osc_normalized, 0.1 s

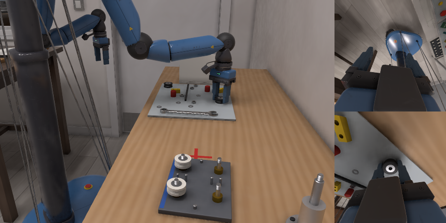R 489 -428 26, 0 0 -100, 14 -99 0, 40. L 276 250 87, 0 0 -100, 0 -100 0, 94. Base. Camera -328 -1199 427, 54 75 -38, 81 -58 0

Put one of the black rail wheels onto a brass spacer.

[-0.002, 0.002, 0.011, 0.000, 0.000, 0.000, 0.97, 0.000, 0.000, 0.000, 0.000, 0.000, 0.000, -1.00, 0.000, 0.000, 0.000]
